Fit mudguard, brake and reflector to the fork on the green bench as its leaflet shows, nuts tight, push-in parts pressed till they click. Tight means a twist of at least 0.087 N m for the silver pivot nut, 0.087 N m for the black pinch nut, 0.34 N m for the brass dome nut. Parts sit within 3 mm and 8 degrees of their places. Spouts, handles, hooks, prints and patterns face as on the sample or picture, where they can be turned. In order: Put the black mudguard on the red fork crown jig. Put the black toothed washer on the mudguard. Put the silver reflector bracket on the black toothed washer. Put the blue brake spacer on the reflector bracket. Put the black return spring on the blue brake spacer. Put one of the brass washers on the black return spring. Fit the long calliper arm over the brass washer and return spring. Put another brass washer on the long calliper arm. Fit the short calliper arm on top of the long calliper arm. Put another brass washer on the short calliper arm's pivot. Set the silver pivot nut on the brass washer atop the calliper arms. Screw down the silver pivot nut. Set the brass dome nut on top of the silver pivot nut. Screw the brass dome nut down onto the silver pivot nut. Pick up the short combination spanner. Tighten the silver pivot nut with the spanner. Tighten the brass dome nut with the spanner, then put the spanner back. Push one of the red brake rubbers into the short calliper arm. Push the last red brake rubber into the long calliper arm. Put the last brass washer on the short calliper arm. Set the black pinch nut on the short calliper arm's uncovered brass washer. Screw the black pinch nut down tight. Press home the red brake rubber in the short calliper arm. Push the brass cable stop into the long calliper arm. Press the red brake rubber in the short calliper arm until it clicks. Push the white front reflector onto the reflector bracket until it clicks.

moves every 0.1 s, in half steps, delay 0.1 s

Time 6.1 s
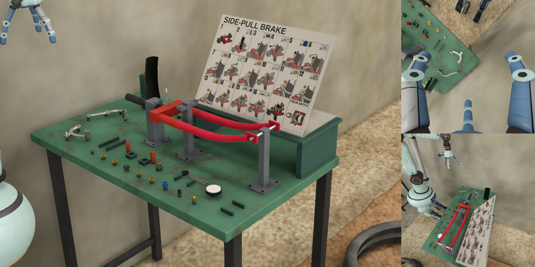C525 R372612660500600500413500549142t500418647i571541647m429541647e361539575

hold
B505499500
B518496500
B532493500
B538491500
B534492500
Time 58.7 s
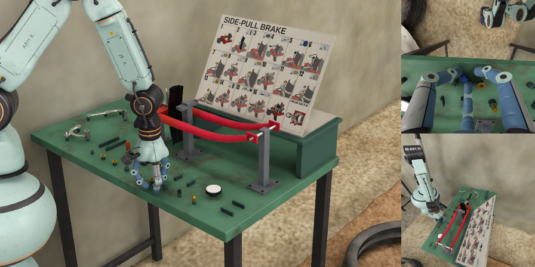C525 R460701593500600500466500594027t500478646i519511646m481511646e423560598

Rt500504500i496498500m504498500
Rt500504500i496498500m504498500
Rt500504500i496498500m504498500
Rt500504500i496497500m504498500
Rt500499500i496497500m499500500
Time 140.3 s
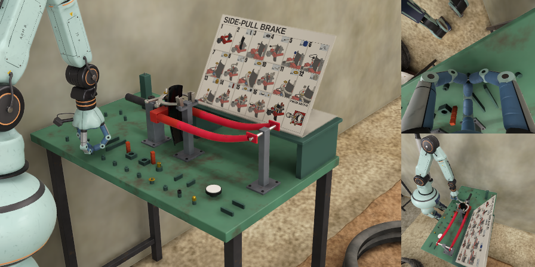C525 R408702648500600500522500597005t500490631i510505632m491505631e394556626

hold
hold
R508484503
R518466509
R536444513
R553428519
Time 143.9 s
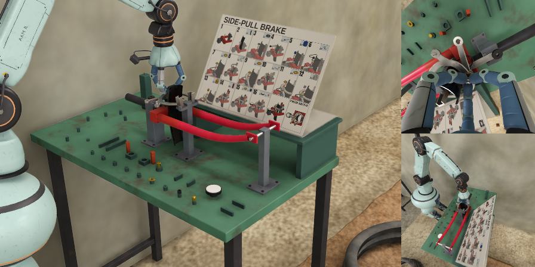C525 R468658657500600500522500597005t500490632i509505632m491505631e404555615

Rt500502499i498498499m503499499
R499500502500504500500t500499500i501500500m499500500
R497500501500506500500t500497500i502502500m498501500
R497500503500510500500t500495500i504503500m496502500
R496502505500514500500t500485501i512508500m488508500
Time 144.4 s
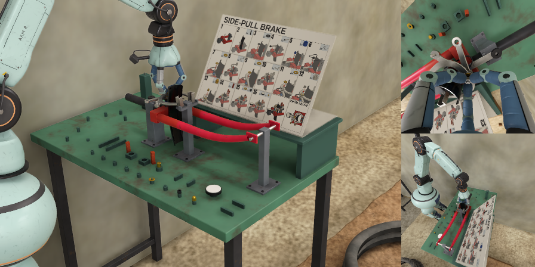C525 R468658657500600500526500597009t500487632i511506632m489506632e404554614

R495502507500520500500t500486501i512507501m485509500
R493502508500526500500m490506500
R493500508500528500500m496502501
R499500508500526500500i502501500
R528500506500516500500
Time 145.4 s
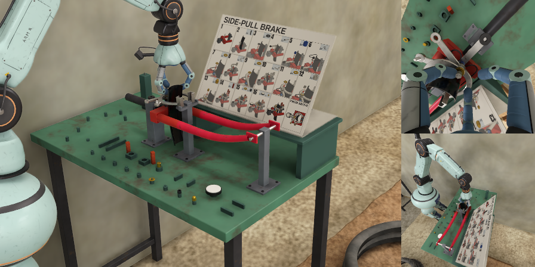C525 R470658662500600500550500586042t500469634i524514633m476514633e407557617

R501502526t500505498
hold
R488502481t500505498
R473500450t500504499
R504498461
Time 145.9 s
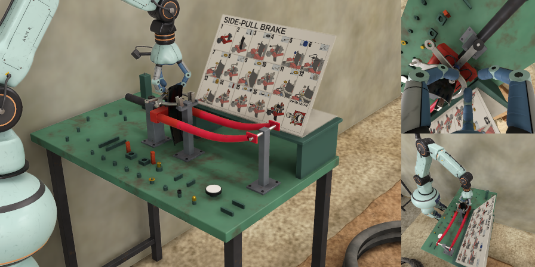C525 R468658663500600500550500586038t500474632i524514633m476514633e406557618

R543498492t500499501
R531502515t500498501
R492502523
R476500525t500499500
R485500529
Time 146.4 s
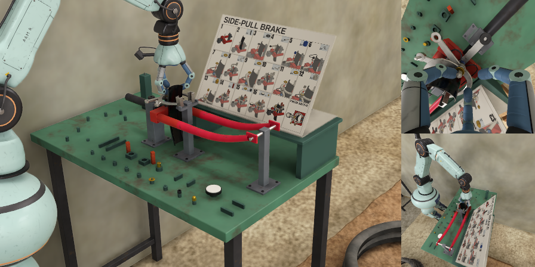C525 R471658662500600500550500587041t500469634i524514633m476514633e407557617

R502502529t500504499
Rt500505498
R486500480t500505498
R472500449t500504498
R504500461
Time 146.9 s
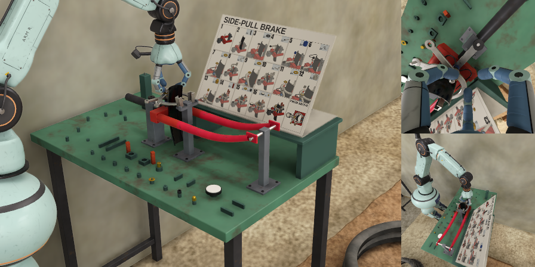C525 R468658663500600500550500586039t500474632i524514633m476514633e406557618

R544500495t500499501
R530502517
R490502522
R477498523
R485500529
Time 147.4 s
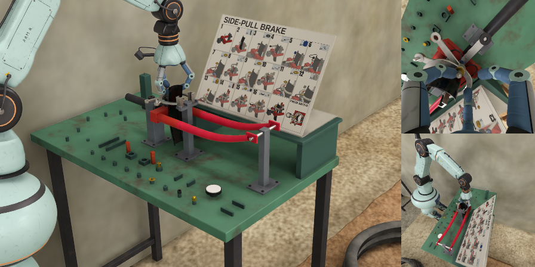C525 R470658662500600500550500587041t500469634i524514633m476514633e407557617

R502502529
Rt500505498
R486500480t500505498
R472500449
R505500462t500502499
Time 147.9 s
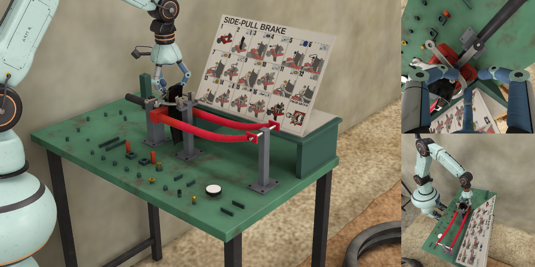C525 R468658663500600500550500586038t500474632i524514633m476514633e406557618

R544500495t500499500
R530502517t500498501
R492502523
R477498523
R485500529
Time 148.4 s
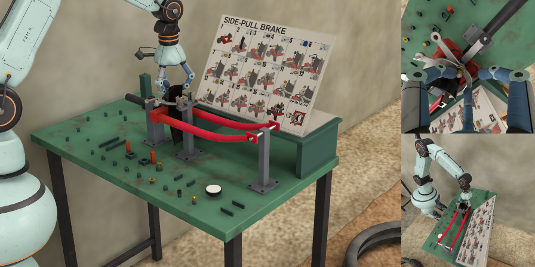C525 R471658661500600500550500587041t500470633i524514633m476514633e407557617

R501502528t500505499
Rt500505498
R488502481t500505498
R471500451t500504498
R504498461
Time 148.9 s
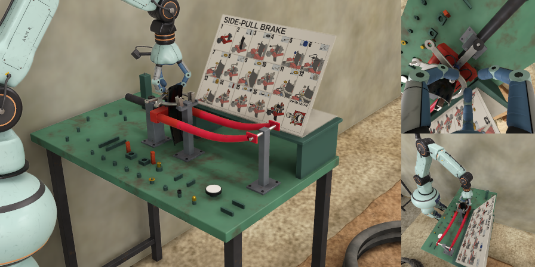C525 R468658663500600500550500586038t500474632i524514633m476514633e406557618

R545498493t500499500
R530502517t500498501
R490502522
R477500523
R485500529
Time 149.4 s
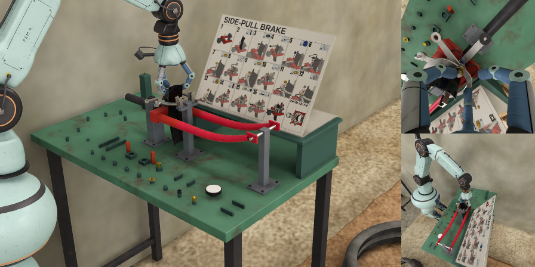C525 R471658662500600500550500587042t500469634i524514633m476514633e407557617

R501502528t500504499
R507502517t500505498
R491500484t500505498
R473500456
R475500463t500502500
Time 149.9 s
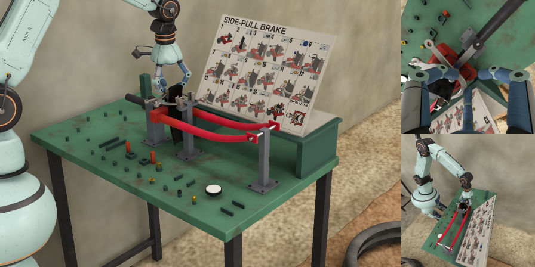C525 R468658663500600500550500586038t500474632i524514633m476514633e406557618

R488500485t500499501
Rt500498501
hold
R504500499
R530500500
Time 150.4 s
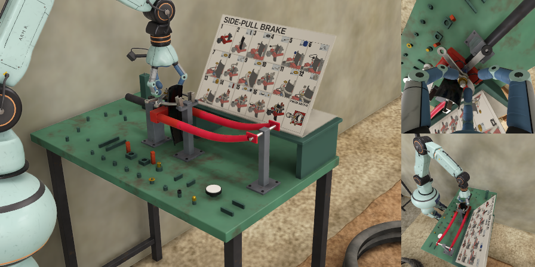C525 R466658660500600500550500586039t500473633i524514633m476514633e404554615

R550500503
R528500512
R489500519
R477500523
R488500528t500503499
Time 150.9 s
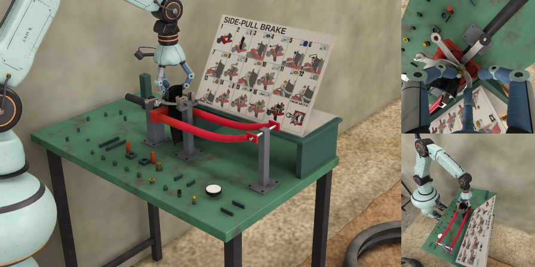C525 R470658662500600500550500587042t500469634i524514633m476514633e407557617

R503502527
Rt500505498
R486500480t500505498
R472500449
R504500461t500501500
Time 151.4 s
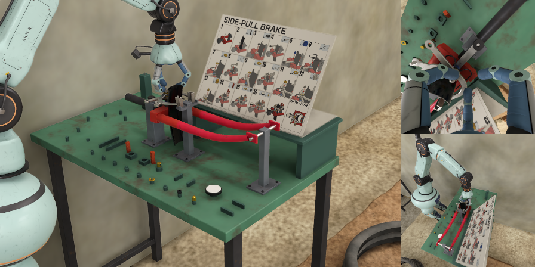C525 R468658663500600500550500586038t500474632i524514633m476514633e406557618

R544500495t500499501
R530502517
R490502522t500498501
R477498523
R487500529
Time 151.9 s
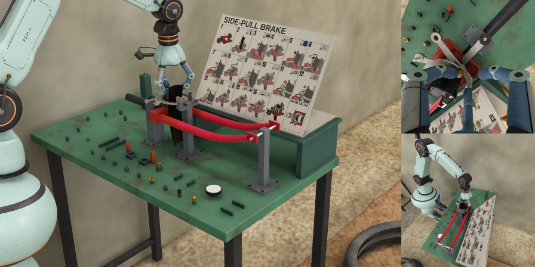C525 R470658662500600500550500587041t500469634i524514633m476514633e407557617

R502502529t500504498
Rt500505498
R486500480t500505498
R471500451
R504500461
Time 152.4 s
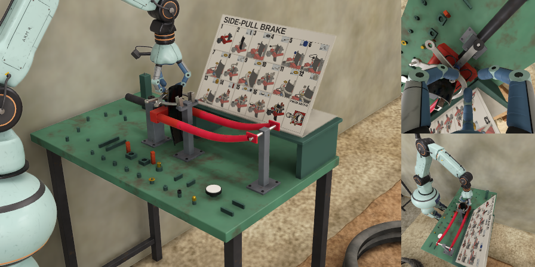C525 R468658663500600500550500586039t500474632i524514633m476514633e406557618

R545500493t500499501
R531502515
R492502523t500498501
R476498525
R485500529
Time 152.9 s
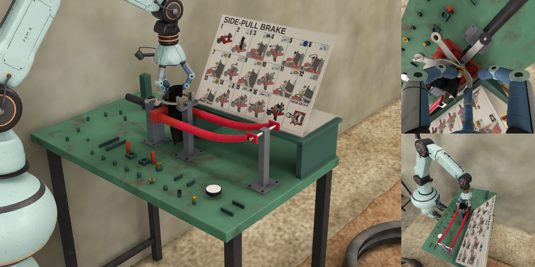C525 R471658662500600500550500587042t500469634i524514633m476514633e407557617

R501502528t500504498
Rt500505498
R486500480t500505498
R471500451t500504499
R505500462
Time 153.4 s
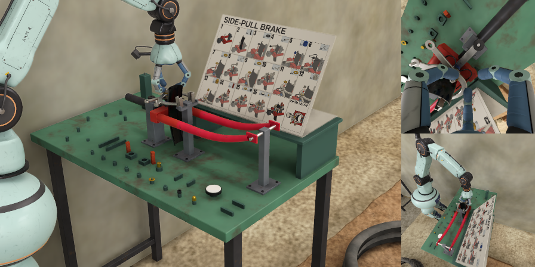C525 R468658663500600500550500586039t500474632i524514633m476514633e406557618

R545500493t500499501
R531502515
R489502524t500498501
R476498525
R485500529
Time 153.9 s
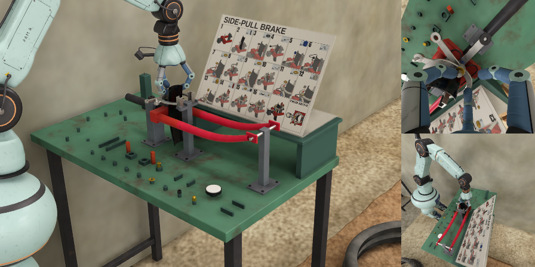C525 R470658662500600500550500587042t500469634i524514633m476514633e407557617

R501502528t500504498
R507502515t500505498
R487500478
R472500449t500503499
R505500462
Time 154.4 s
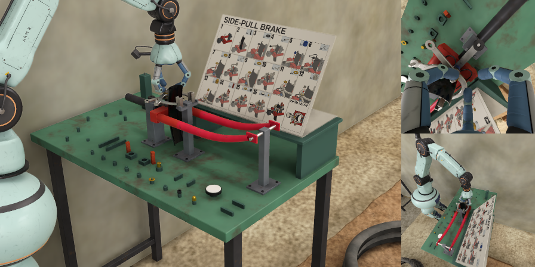C525 R468658663500600500550500586039t500474632i524514633m476514633e406557618

R544500495t500499500
R530502517
R490502522t500499501
R476498525
R480500531
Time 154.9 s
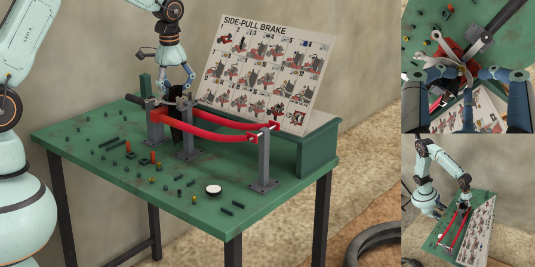C525 R471658661500600500550500587041t500469633i524514633m476514633e407557617

R498502529
R507502515t500505498
R488502481t500505498
R472500449
R504500461
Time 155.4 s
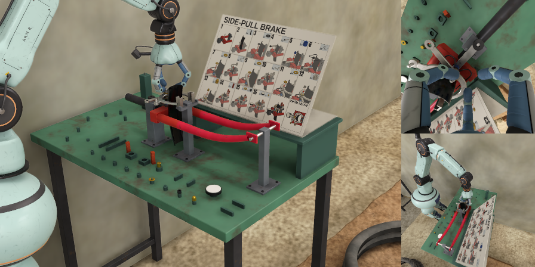C525 R468658663500600500550500586038t500474632i524514633m476514633e406557618

R543498492t500499500
R530502517t500498501
R492502523
R476500525
R483500530t500503499
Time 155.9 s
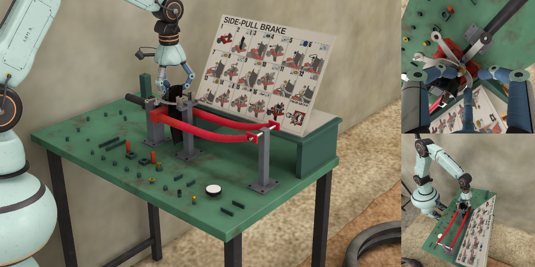C525 R471658662500600500550500587042t500469634i524514633m476514633e407557617

R501502528t500505498
hold
R491500484t500505498
R471500457t500503499
R473500463
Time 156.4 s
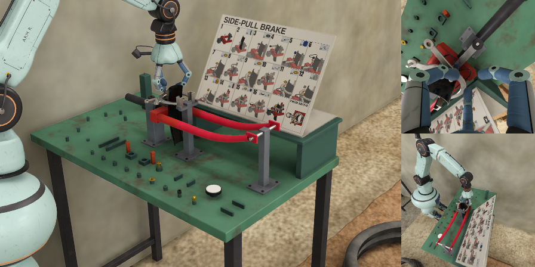C525 R468658663500600500550500586038t500475631i524514633m476514633e406557618

Rt500499501
Rt500498501
R500502500
R505500498
R532498501t500499500
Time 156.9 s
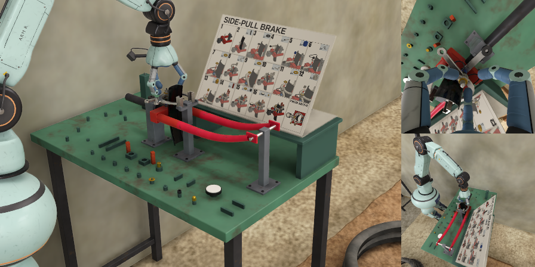C525 R466658660500600500550500586039t500473632i524514633m476514633e404554615

R552500504
R526502511
R489500519
R476500525
R483500530
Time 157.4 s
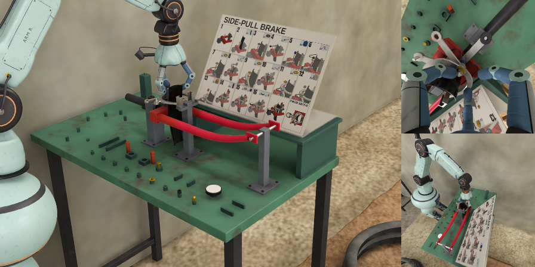C525 R471658662500600500550500587042t500469633i524514633m476514633e407557617

R500502530t500505499
R507502515t500506498
R487500478t500505499
R472500449t500504499
R505500462
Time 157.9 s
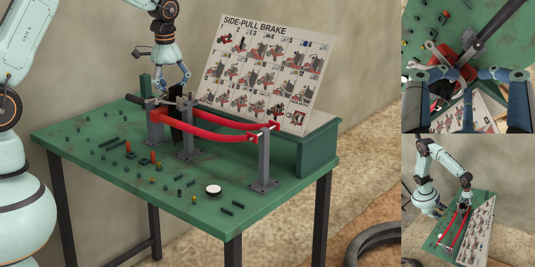C525 R468658663500600500550500586038t500474632i524514633m476514633e406557618

R545500493t500499500
R531502515t500498501
R490502522t500498501
R476498525t500499500
R476500532
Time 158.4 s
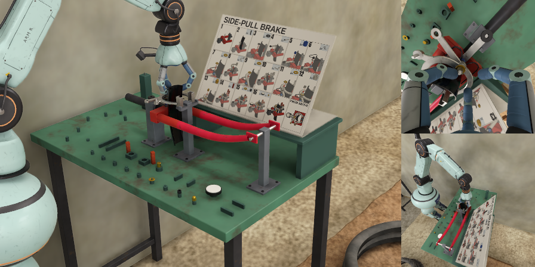C525 R473658661500600500550500587040t500471633i524514633m476514633e408557617

R483502536
R495502526t500507498
R491502490t500509497
R473502456
R474498461
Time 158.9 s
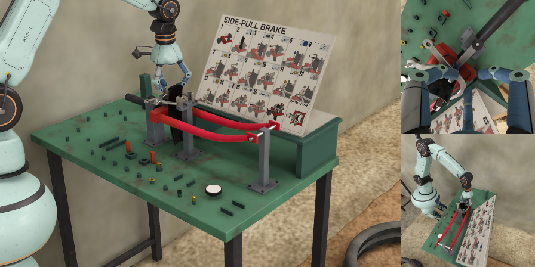C525 R468658663500600500550500587038t500474632i524514633m476514633e406557618

Rt500499501
Rt500498501
hold
R504500499
R530500500
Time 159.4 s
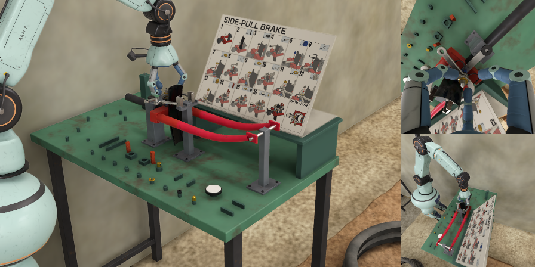C525 R466658660500600500550500586039t500473632i524514633m476514633e404554615

R552500504
R528500512
R489500519
R476500525
R476500532
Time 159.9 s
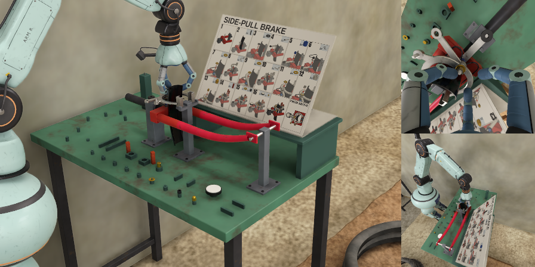C525 R473658661501600500549500587040t500471633i524514633m476514633e408557617

R480502537
Rt500505498
R459504502t500509497
R444504473t500511497
R473502482t500507498
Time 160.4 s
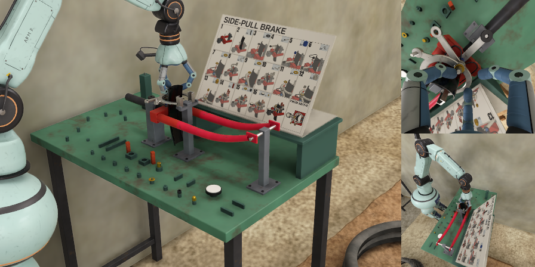C525 R473658661501600500547500588041t500470633i524514633m476514633e407557617

R509496505
R521498518t500497501
R497504520t500498501
R484504526t500501500
R489502530
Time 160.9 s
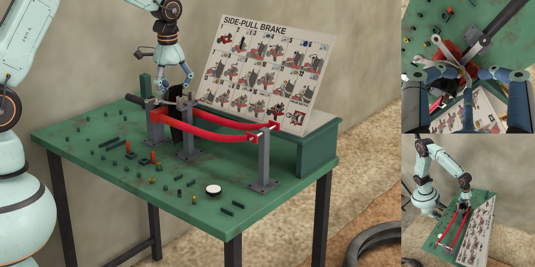C525 R470658662500600500550500587041t500469633i524514633m476514633e407557617

R503502527t500505499
R508502513t500506498
R490502481t500504498
R471502456
R476500461
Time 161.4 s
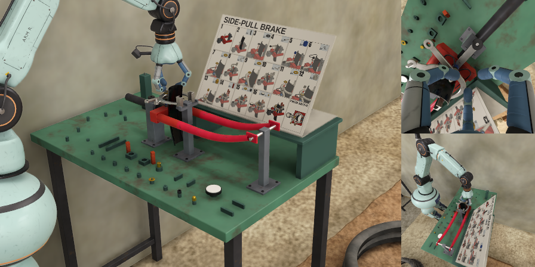C525 R468658663500600500550500586038t500475631i524514633m476514633e406557618

Rt500498501
Rt500498501
Rt500498501
R498498499t500505501i495497500m506497500
R499480497500498500500t500502500i498498499m503499499
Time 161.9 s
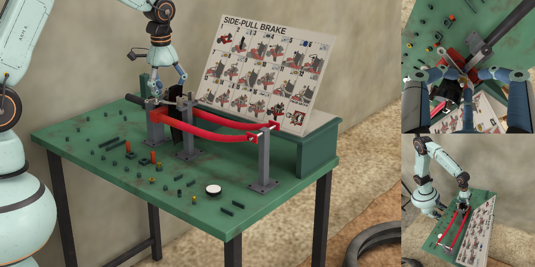C525 R466658660500600500550500586039t500473632i524514633m476514633e404555615

R499460496500494500500t500508496i489494494m511494494
R497448480500490500500t500503500i496498500m505497500
R493448461498488499500t500502501
R488470438498486499500t500501502i499499503m501499503
R487498425500486500500t500503501i497498501m502499501
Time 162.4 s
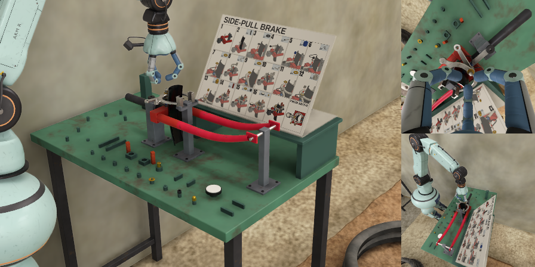C525 R465647654501600500543500590023t500479632i517510632m484509632e399551611

R487530431500484500500t500504500
R489550447499482502500t500507496i491495494m510495494
R493550472497482501500t500500499i499500499m501499499
R499542491498484499500t500500501i501501501m498501501
R506524496
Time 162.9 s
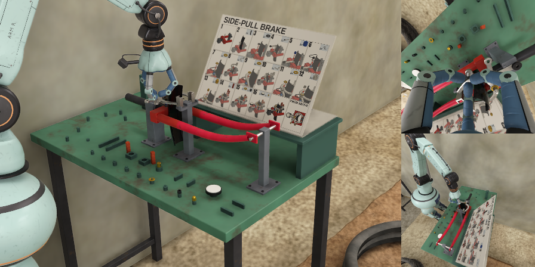C525 R462656640500600500529500596012t500484631i511507630m489506630e396548606

R509508493500498500500
R508500495
hold
Ri499499500
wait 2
R503500499
Ri498498499
hold
